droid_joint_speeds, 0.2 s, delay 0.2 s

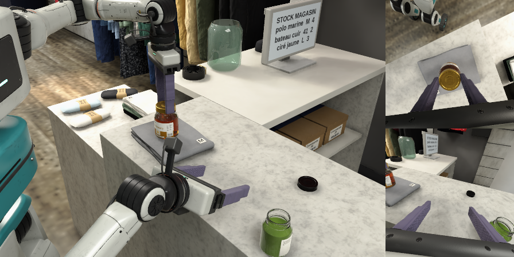R joints 35 15 -53 101 -143 44 2, 525 128 94, 49 76 -43, 84 -54 0, 104. L joints 78 87 -74 116 -89 94 -122, 359 422 128, 0 0 -100, -48 88 0, 59. Torso joints 391. Camera 524 -512 594, -8 86 -50, 100 9 0

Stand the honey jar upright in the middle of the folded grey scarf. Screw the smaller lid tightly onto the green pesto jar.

[0.00, 0.00, 0.00, 0.00, 0.00, 0.00, 0.00, 0.19, 0.01, 0.00, 0.01, 0.00, 0.01, 0.01, -0.01, 0.62, 0.000]
